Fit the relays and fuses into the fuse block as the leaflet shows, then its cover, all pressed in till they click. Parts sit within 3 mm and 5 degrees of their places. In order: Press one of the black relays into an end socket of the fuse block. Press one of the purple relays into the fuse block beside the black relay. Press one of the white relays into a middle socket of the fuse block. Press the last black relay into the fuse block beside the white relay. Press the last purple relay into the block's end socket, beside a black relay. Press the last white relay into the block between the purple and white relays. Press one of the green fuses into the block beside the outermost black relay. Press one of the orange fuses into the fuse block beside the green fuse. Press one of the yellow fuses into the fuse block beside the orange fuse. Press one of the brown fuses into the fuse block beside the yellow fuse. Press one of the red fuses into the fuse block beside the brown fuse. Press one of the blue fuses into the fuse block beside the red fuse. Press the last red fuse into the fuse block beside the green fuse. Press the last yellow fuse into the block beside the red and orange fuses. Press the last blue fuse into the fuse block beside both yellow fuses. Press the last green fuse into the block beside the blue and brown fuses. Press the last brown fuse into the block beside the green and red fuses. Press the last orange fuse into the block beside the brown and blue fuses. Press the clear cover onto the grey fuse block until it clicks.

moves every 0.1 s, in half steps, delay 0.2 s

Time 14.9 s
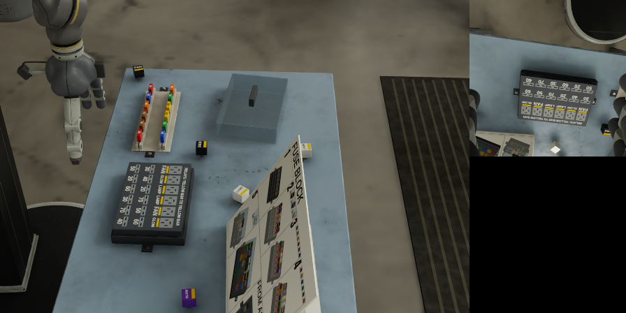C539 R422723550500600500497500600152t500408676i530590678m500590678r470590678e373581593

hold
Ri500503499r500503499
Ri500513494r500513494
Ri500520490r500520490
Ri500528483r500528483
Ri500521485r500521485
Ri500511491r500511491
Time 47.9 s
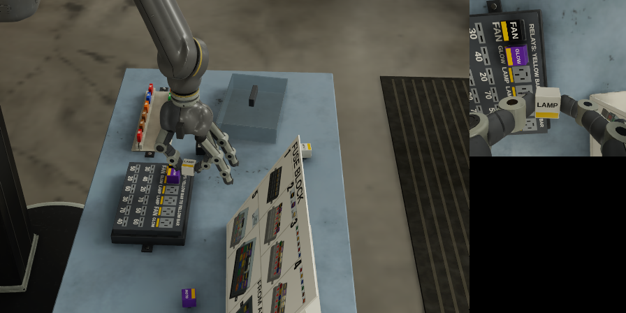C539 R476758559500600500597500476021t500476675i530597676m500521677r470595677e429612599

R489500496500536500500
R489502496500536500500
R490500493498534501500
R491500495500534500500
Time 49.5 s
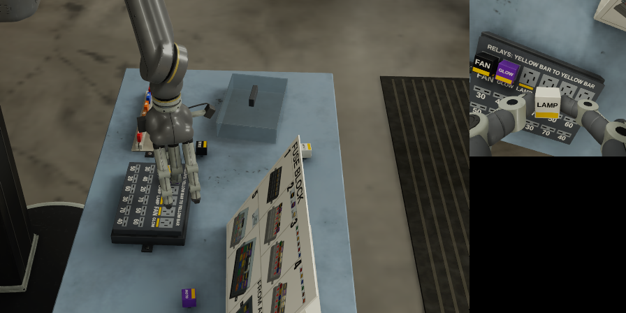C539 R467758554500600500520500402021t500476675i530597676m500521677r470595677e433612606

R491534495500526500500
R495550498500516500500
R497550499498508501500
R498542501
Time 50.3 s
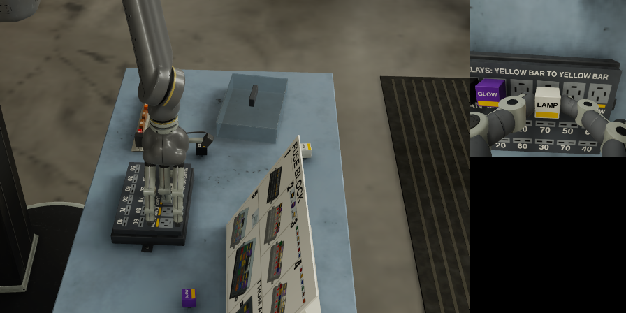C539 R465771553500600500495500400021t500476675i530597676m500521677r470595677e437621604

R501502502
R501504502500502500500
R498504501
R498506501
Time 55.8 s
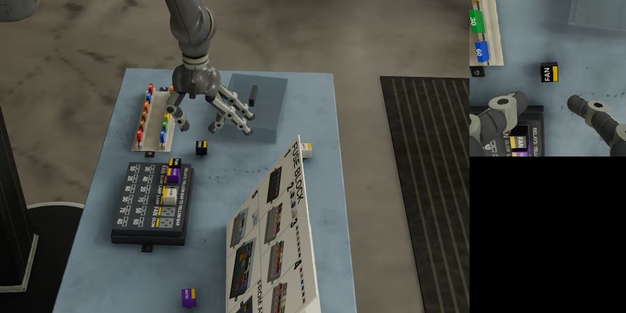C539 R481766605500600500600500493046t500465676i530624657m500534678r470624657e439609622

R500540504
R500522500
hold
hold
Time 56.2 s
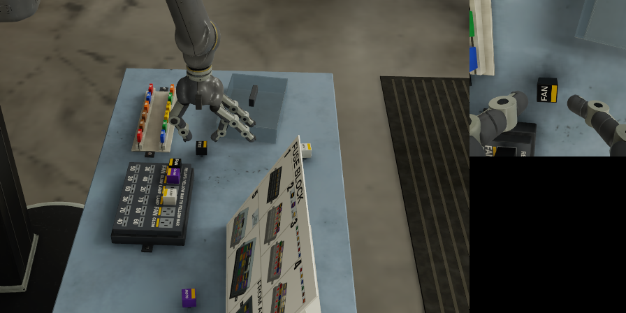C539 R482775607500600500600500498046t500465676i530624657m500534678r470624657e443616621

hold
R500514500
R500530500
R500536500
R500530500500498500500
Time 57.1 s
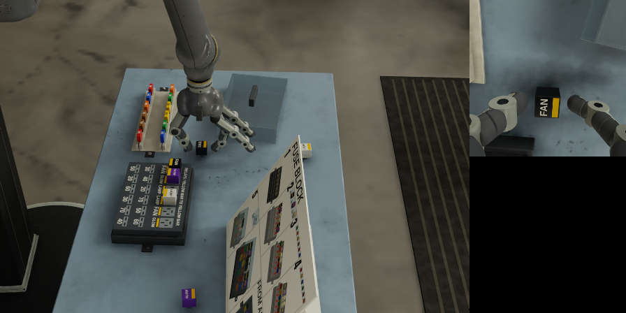C539 R482782607499600500600501499046t500465676i530624657m500534678r470624657e445622620

Rt500509500m500492500
Rt500512500m500489500
Rt500512500m500489500
Rt500503499m500496499
Rt500510497i500496504m500485495r500497503
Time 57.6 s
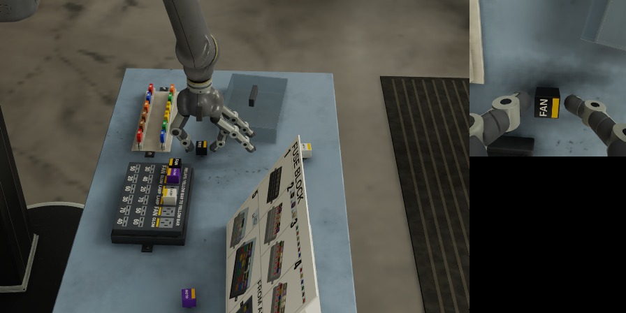C539 R482782607500600500600500499030t500472676i530624657m500526678r470624657e445622620

Rt500518493i500493506m500473489r500495504
Rt500523490i500493506m500467484r500492506
Ri500492506m500468485r500492506
Rt500523491i500492506m500467485r500492506
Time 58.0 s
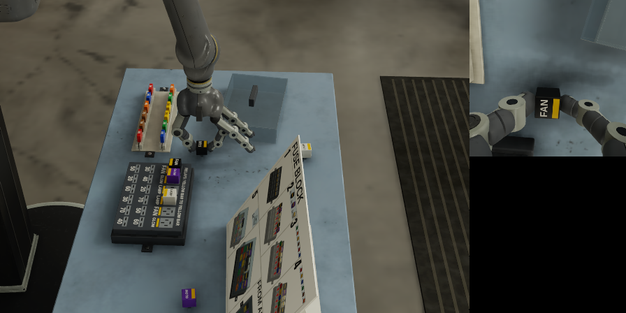C539 R482782607500600500600500499022t500476675i530620661m500521677r470621660e445622620

Rt500522491i500492506r500492505
Ri500492505r500492505
Ri500492505r500492505
hold
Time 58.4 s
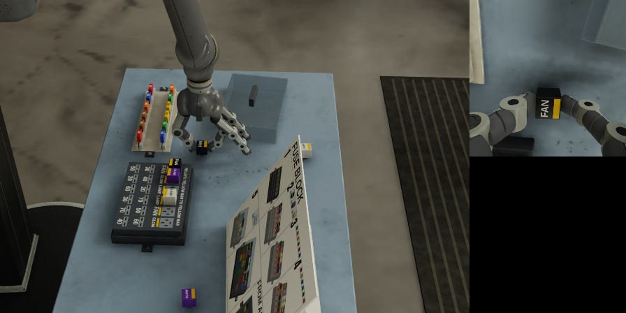C539 R482782607500600500600500499021t500477675i530611668m500522677r470610667e445622620

Ri500493504r500494504
Rr500493504
Rr500493504
R500490500i500497501r500493504
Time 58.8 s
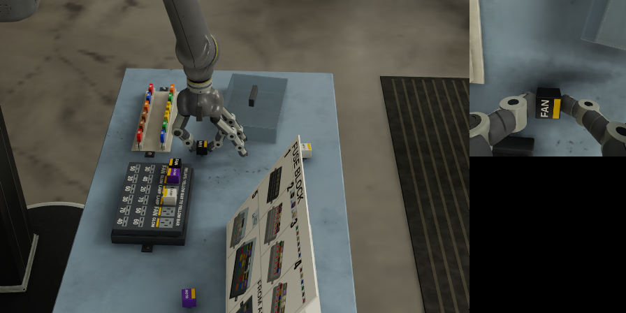C539 R482782607500600500600500499021t500477675i530602673m500522677r470603672e445622620

R500472500
R500450500i500498501
R500430500i500497501
R498420496500504500500
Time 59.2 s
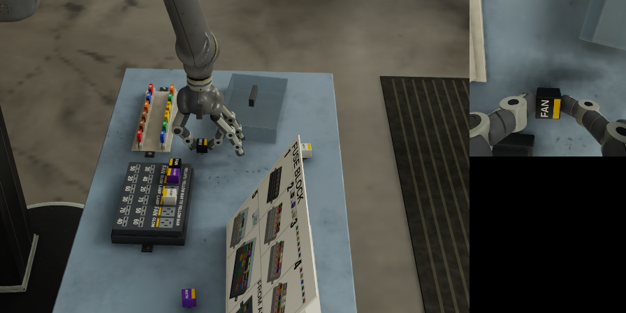C539 R482778607500600500600500499021t500477675i530598675m500522677r470595676e443617621

R496420491500514500500
R495438485501524502500
R495464480501530502500
R495484476501534502500
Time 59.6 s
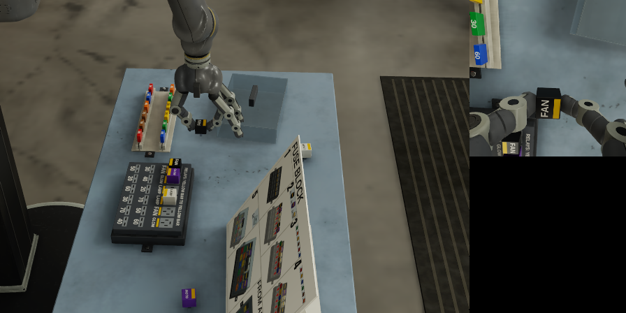C539 R481761606501600500600499492021t500477675i530595676m500522677r470595676e436604623

R494494474500536500500
R494498477500536500500
R492500477500534500500
R494500477500534500500
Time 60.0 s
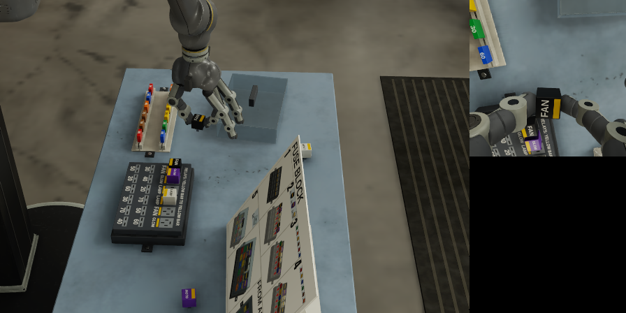C539 R480758600500600500594500466021t500477675i530595676m500522677r470595676e435603623

R493500475500536500500
R493500475500536500500
R494500477500534500500
R494498477500534500500
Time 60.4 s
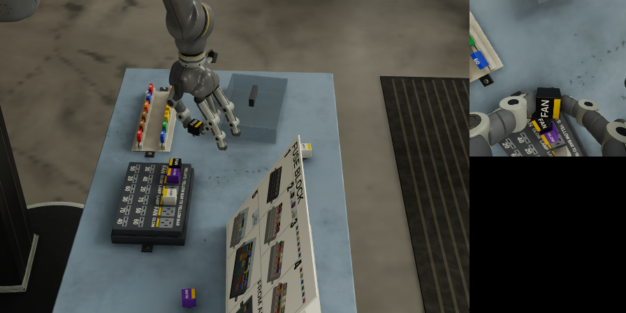C539 R478758595500600500581500441021t500477675i530595676m500522677r470595677e436604623

R494498477500534500500
R493500475500536500500
R493500475500536500500
R493500475500534500500
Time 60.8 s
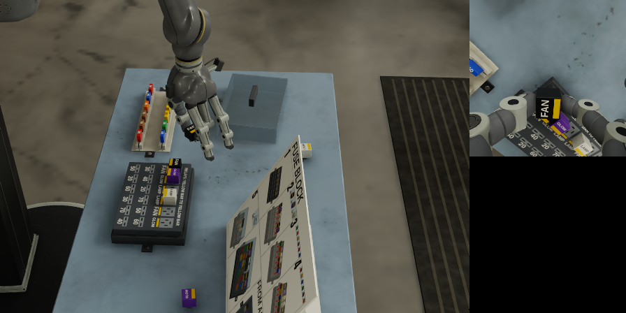C539 R477758589500600500562500422021t500477675i530595676m500522677r470595677e436605622

R494500477500534500500
R494500477498536501500
R494500477498536501500
R494500477500534500500
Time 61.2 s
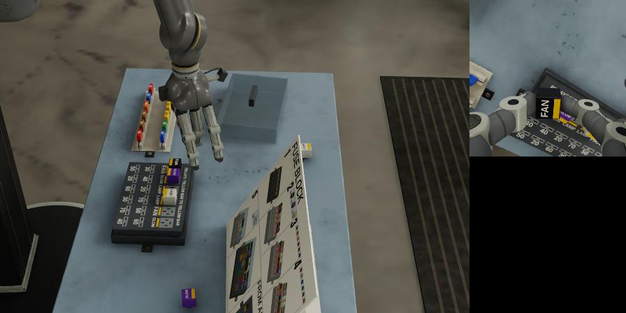C539 R475758584500600500538500407021t500477675i530595676m500522677r470595677e437606622

R493498475499534498500
R492498473499536498500
R492500477500536500500
R494500477500534500500
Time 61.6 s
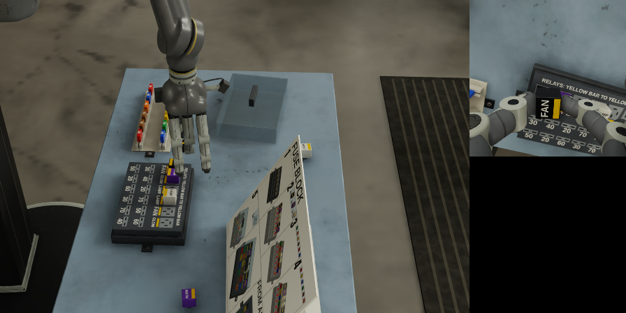C539 R474758578500600500511500401021t500477675i530595676m500522677r470595677e438607622

R494500477500534500500
R493500475500536500500
R493500475500536500500
R493500475500534500500
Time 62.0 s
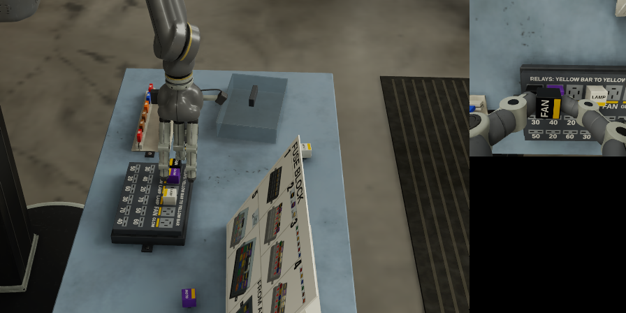C539 R472758573500600500483500401021t500477675i530595676m500522677r470595677e439609621

R494500477500534500500
R494500477500536500500
R494500478500536500500
R493498475498534501500
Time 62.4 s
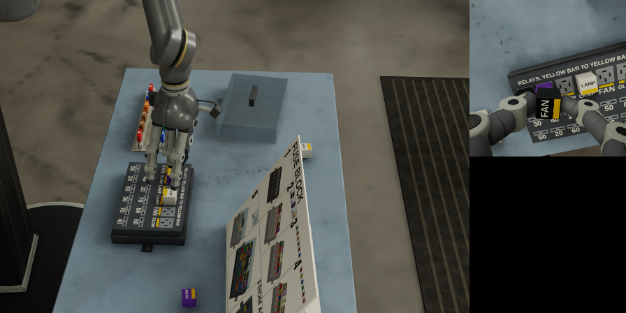C539 R471758567500600500457500410021t500477675i530595676m500522677r470595677e440612621

R494498477500534500500
R494500477500534500500
R493500475500536500500
R494500477499534498500
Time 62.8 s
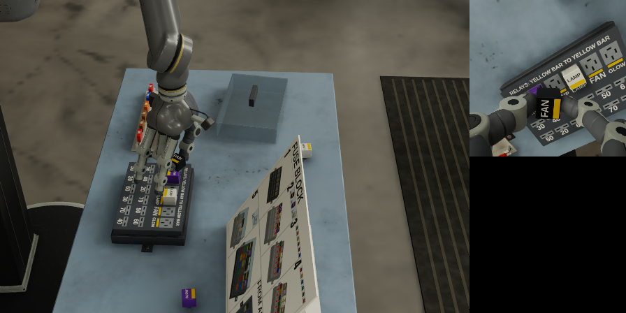C539 R469758562500600501434500425021t500477675i530595676m500522677r470595677e442615621

R493500475497534499500
R493500475498536501500
R494500477500536500500
R494500477500534500500
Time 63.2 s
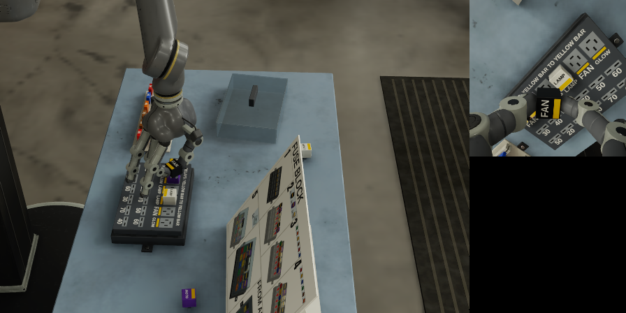C539 R468758557500600500416500446021t500477675i530595676m500522677r470595677e443618620

R493498475500534500500
R494500477500536500500
R491500476500536500500
R494504477500534500500
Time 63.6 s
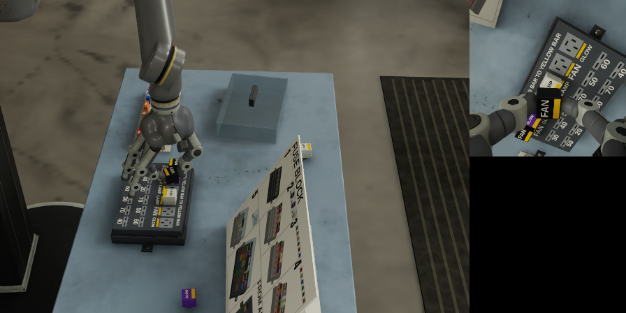C539 R466758551500600500404500471021t500477675i530595676m500522677r470595677e445621619

R493510475500534500500
R493528479500530500500
R497544484499520498500
R497552495500512500500
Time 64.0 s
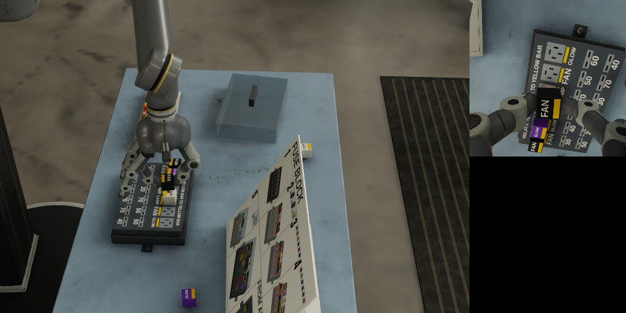C539 R464760546500600500400500498021t500477675i530595676m500522677r470595677e446627617

R499546498
R500532500497500499500
R500512500
hold
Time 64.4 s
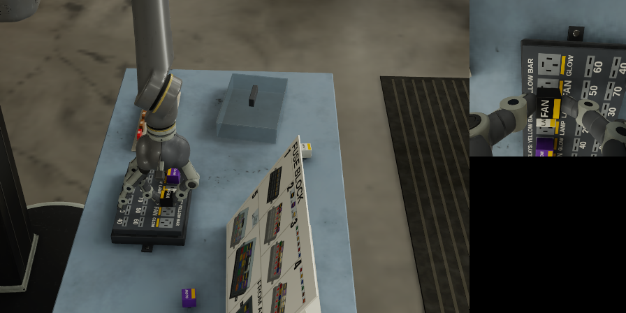C539 R464770544500600501400500506021t500477675i530595676m500522677r470595677e447634615

hold
hold
R501502502
R499504503
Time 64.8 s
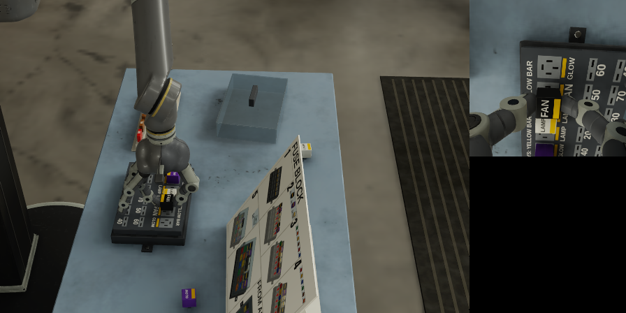C539 R464771544500600500400500506021t500477675i530595676m500522677r470595677e447634615

R499506503
R500506500
R500508500
R500510500
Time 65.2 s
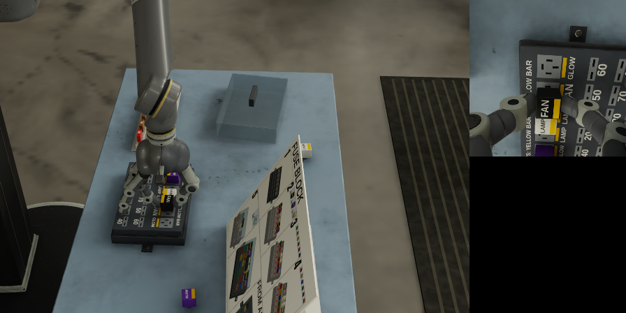C539 R464772545500600500400500506021t500477675i530595676m500522677r470595677e448635615

hold
hold
hold
R500508500t500521492i500499500m500466484
R500512500
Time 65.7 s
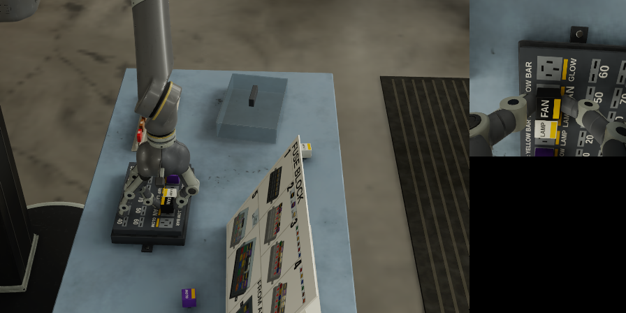C539 R464773545500600500400500506021t500477675i530595676m500522677r470595677e448636614

R498516501
R499520503
R499522503
R498524501
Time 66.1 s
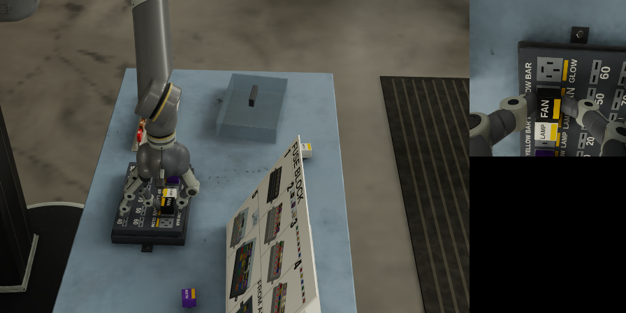C539 R464774544501600499400501506021t500477675i530594676m500522677r470595677e448637614

R498520501
R498516501
R498510501
R498502501
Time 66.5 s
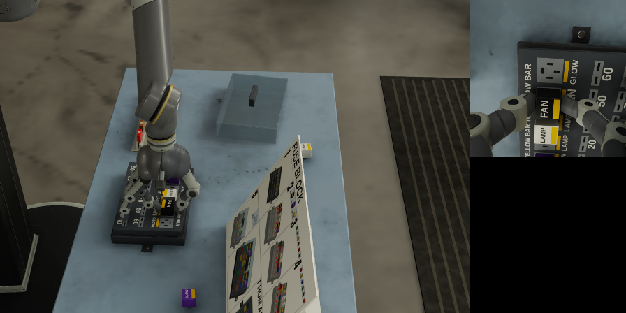C539 R464775544501600499400501506021t500477675i530594676m500521676r470595677e448638614

R498498501
R498494501t500522491m500467485
hold
hold
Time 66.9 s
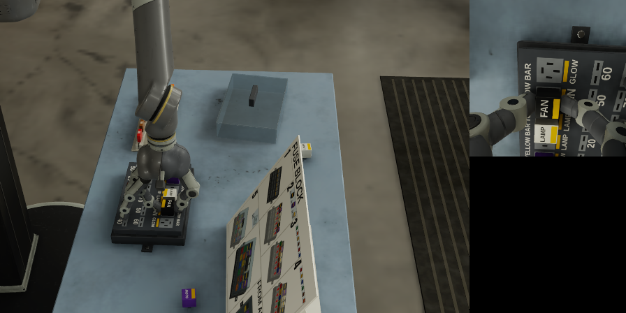C539 R464775545500600500400500506021t500477675i530594676m500521677r470595677e448637614

R500498500t500517493m500475489
R500500500t500506498m500491497
Rt500499500m500501500
R498498501t500498500m500502500
R498484501t500497500m500503500
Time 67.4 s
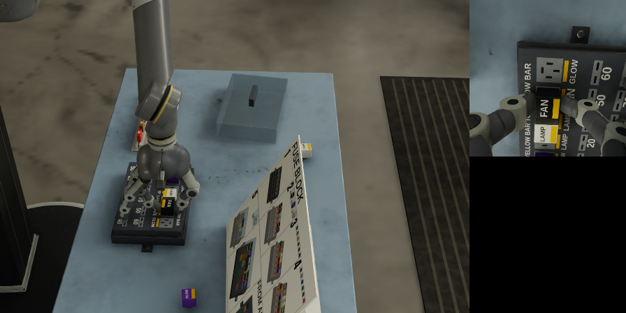C539 R464775544500600500400500506023t500476675i530594676m500522677r470595677e448637614

R501468497t500500499m500499500
R504448485498500501500t500495500i500506498m500505500r500505497
R508442470494498501500t500492500i500515492m500508500r500517491
R515460442489496501500t500492501i500517491m500508501r500522486
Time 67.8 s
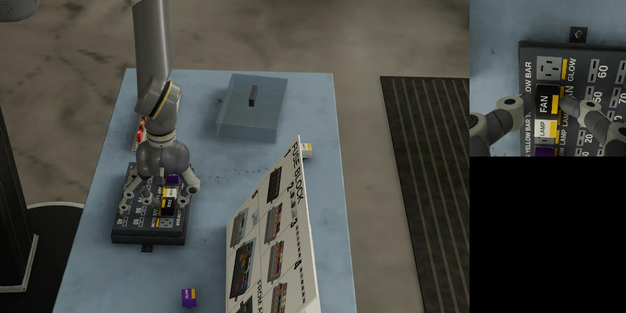C539 R464770544500600499400500506027t500473675i530594676m500524677r470595676e447633615

R519484418487496501500i500516490m500506501r500518489
R519498407485496500500t500497500i500514490r500513490
R521500408482494499500t500498500i500512491r500509493
R521498408480494500500i500509493
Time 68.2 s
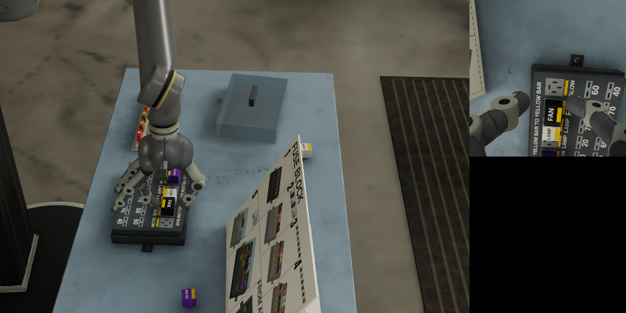C539 R468763529499600491400500503043t500466676i530613666m500532678r470617663e447636611

R524500409479494499500r500503497
R523502408481494498500
R521502408481494498500i500501499
R519508412481496498500
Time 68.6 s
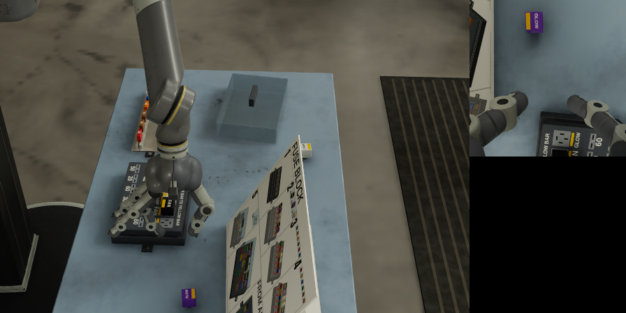C539 R473763509500598478400499498045t500465676i530624658m500533678r470624658e445647604

R518516421483496497500
R514534445488496497500
R508548470492498497500
R505546487
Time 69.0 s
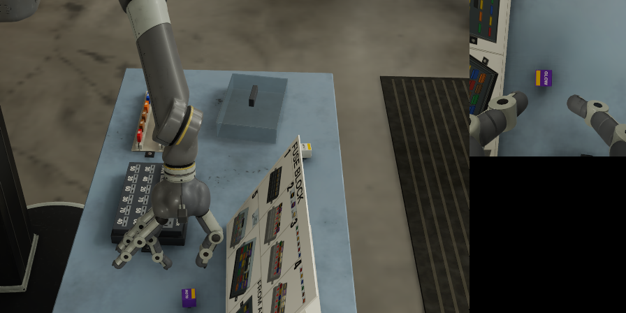C539 R477765490501594467400499495045t500464676i530625657m500533678r470624657e440660595

R502536495
R500520500
hold
hold
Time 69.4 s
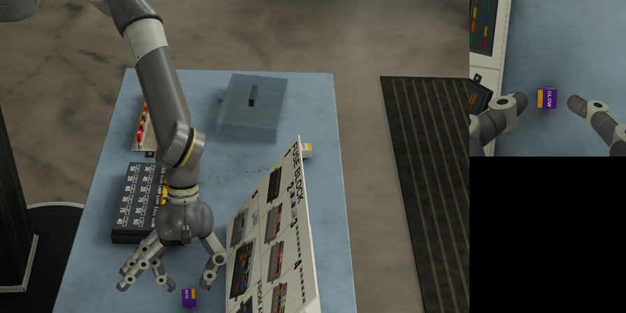C539 R478774487502594465400500495045t500464676i530625657m500533678r470624657e438667593

hold
hold
R500516500
R500530500500498500500
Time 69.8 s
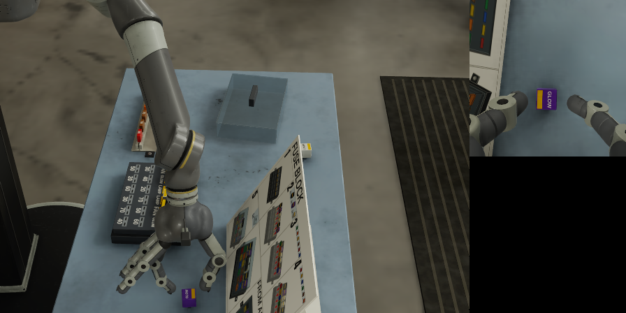C539 R477774487502593465400500495045t500464676i530625657m500533678r470624657e438667593

R500536500
R500532500500498500500
R500520500
hold
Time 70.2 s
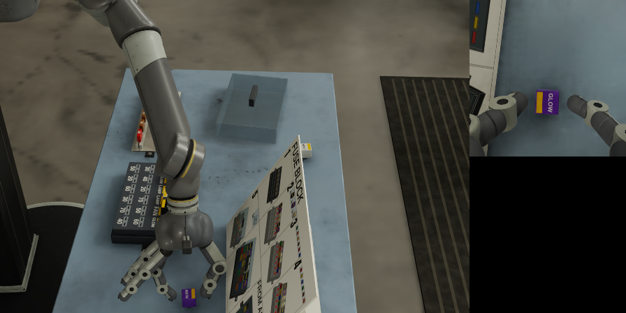C539 R478781487502594465400500493045t500464676i530625657m500533678r470624657e436673591

hold
R500498500
Rt500504500m500496500
Rt500512500m500488500
Rm500488500
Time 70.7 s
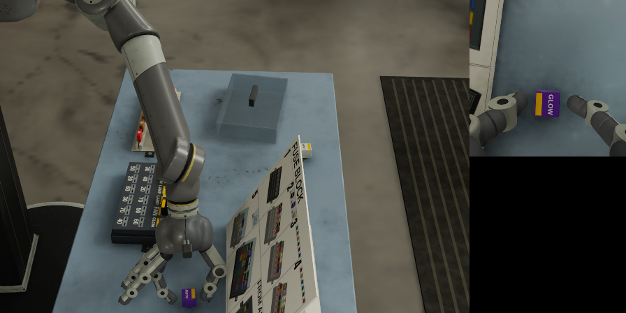C539 R478782487503594465400500493044t500465676i530625657m500533678r470624657e436674591

Rt500501500m500498500
Rt500507498i500497502m500490497r500497502
Rt500515495i500493506m500477491r500494505
Rt500524491i500493506m500466484r500492506
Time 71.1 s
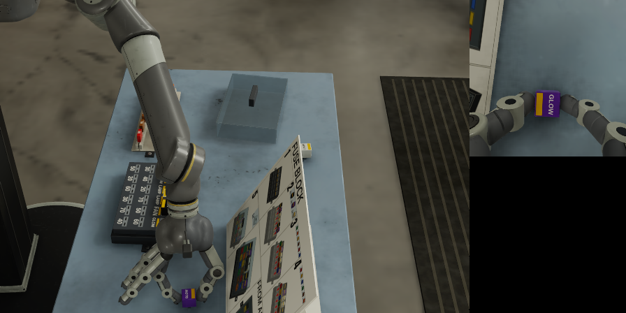C539 R478782487503594465400500493027t500473676i530624658m500523678r470624658e436674591

Rt500523491i500492506m500467484r500492506
Rt500523491i500492506m500467484r500492506
Ri500492506r500492505
Ri500492505r500492505
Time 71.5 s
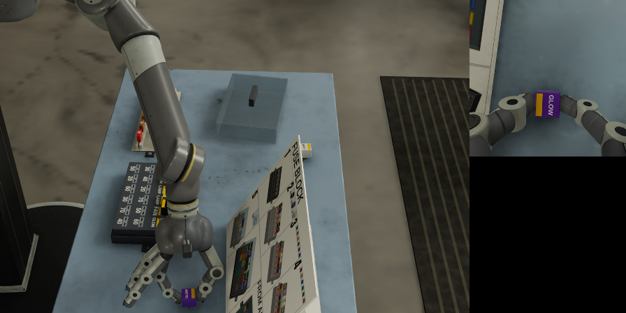C539 R478782487503594465400500493021t500476675i530614665m500521677r470614665e436674591

Ri500492505r500492505
Ri500492505r500493504
Ri500492505r500493504
Rr500494504
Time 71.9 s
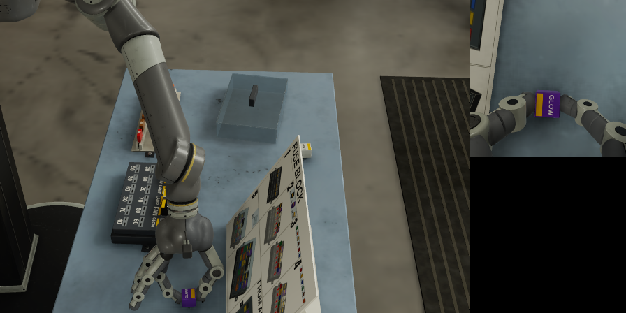C539 R478782487503594465400500493021t500476675i530605672m500521677r470605671e436674591

Rr500495503
R500496500i500499500r500494503
R500480500
R500460500i500499500
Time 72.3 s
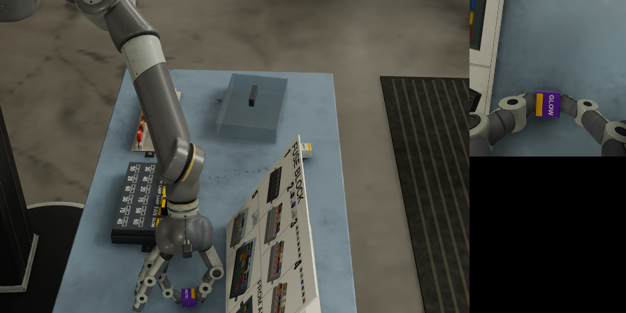C539 R478782487503593465400500493021t500476675i530599675m500521677r470598675e436673591

R501436502i500497501
R499420503500498500500
R496418506500490500500
R494430511501480502500
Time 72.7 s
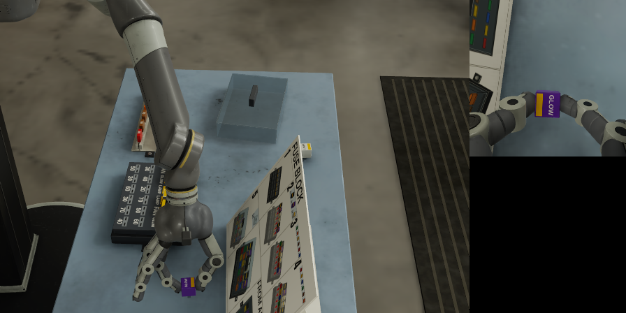C539 R478769487503593464400501492021t500476675i530596676m500521677r470595676e439662594

R494454516501472502500
R493476519501466502500e494442507
R491490519501464502500
R491496519500464500500
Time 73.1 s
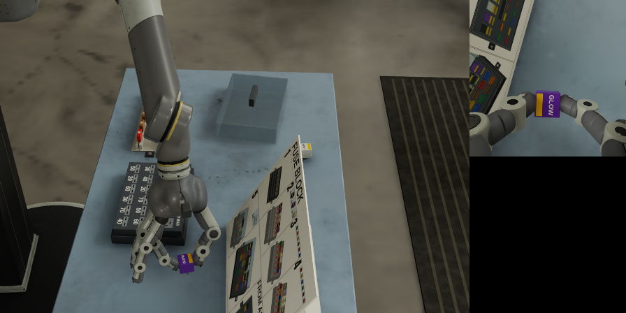C539 R477758491510593466404500472021t500476675i530596676m500521677r470595676e440646596

R491498519500464500500
R491498519502464499500
R493498519502464499500
R493500519502464499500
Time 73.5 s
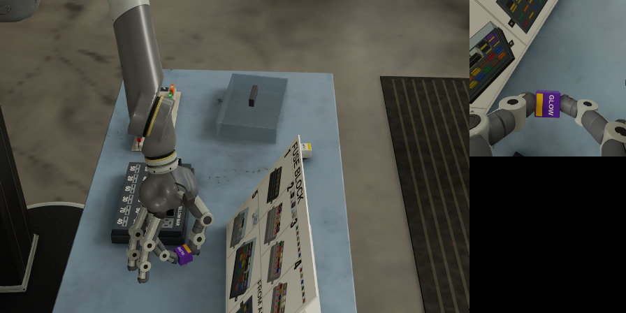C539 R475758495519593470416500446021t500476675i530596676m500521677r470595676e435636592

R491500519501464502500
R491498519500464500500
R493498519502464499500
R491500519502464499500
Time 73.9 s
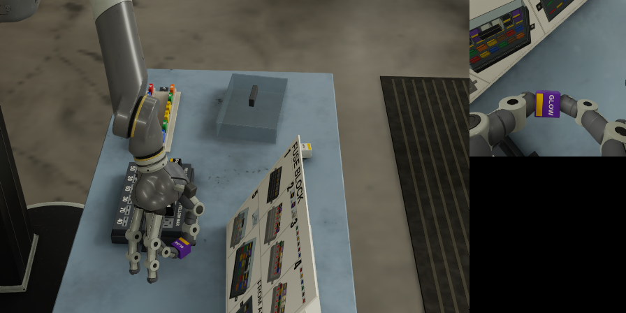C539 R474758500527593476434499424021t500476675i530596676m500521677r470595676e427629586

R491500519502464499500
R493500519502464499500
R493500519502464499500
R493500519502464499500
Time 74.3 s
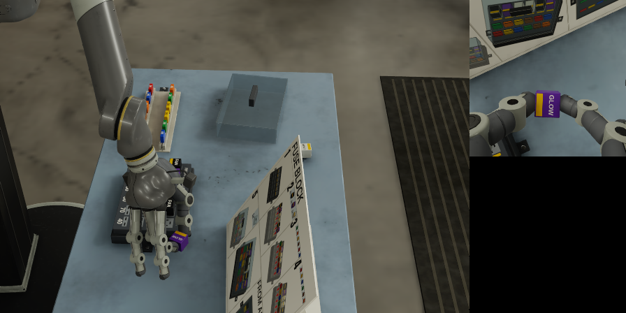C539 R472758504532593485458500409021t500476675i530596676m500521677r470595676e419626580

R493500519500462500500
R493498519500464500500
R493500519503464501500
R493500519503464501500
